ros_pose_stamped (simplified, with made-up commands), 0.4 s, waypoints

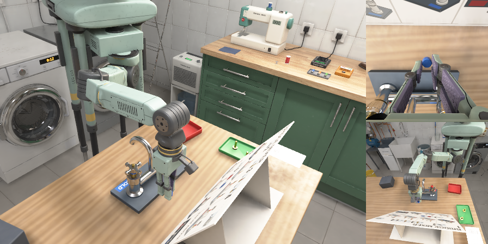R 832 -170 60, 0 -1 -100, 30 -95 1, 18. Base. Camera 1291 -498 681, -65 52 -56, 59 80 6
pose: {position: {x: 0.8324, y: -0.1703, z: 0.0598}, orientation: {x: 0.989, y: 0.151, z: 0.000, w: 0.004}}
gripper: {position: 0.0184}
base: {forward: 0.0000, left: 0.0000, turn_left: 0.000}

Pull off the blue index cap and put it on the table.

pose: {position: {x: 0.8402, y: -0.1640, z: 0.0383}, orientation: {x: 0.989, y: 0.150, z: 0.002, w: 0.004}}
gripper: {position: 0.0151}
base: {forward: -0.0001, left: -0.0001, turn_left: 0.000}
